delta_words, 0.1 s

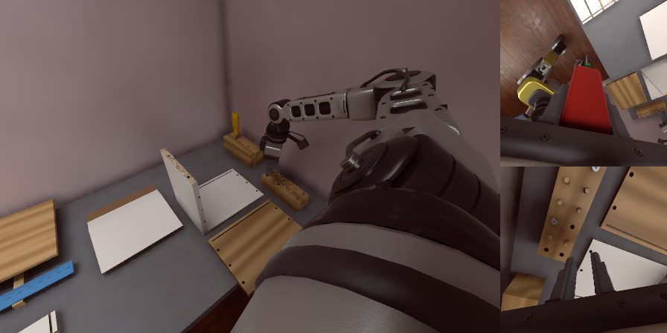R 67 472 551, -10 99 -2, -24 -5 -97, 22. L -265 111 35, 16 99 -1, 7 0 100, 42. Base. Head -55 40. Camera 1349, 0 64 77, 100 0 0

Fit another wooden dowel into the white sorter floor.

R right 14 down 15 away 20 tipaway 2 ccw 7 tipright 4 L up 1 close 10 B500500500 E501500
